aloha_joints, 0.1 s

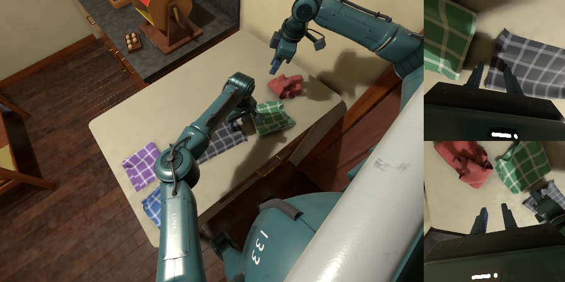R joints 81 64 -70 95 90 -91 -12, 497 -344 988, 15 14 -98, -67 74 1, 31. L joints 78 -20 -91 49 79 -87 63, 454 -160 850, 1 3 -100, 11 99 4, 44. Torso joints 369. Base. Camera 153 85 1505, 41 -17 -90, -56 -83 -9
[1.369, -0.345, -1.588, 0.859, 1.372, -1.515, 1.107, 0.40, 1.413, 1.123, -1.216, 1.654, 1.570, -1.586, -0.213, 0.28, 0.369, 0.000, 0.000, 0.000]

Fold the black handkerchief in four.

[1.361, -0.347, -1.591, 0.853, 1.367, -1.509, 1.104, 0.40, 1.413, 1.123, -1.216, 1.654, 1.570, -1.586, -0.213, 0.28, 0.369, 0.000, 0.000, 0.000]
